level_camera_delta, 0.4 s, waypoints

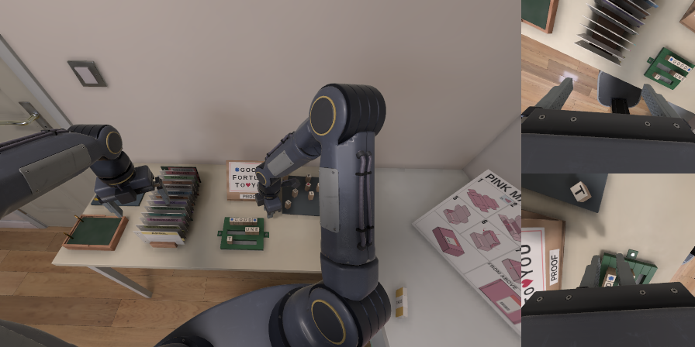R 29 701 411, 0 100 -1, 32 -1 -95, 25. L -314 501 312, 0 100 0, 94 0 34, 110. Base. Camera 776, 0 76 65, 100 0 0

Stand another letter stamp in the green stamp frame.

R584510560501456500500 L500500500500500500500 B500500500
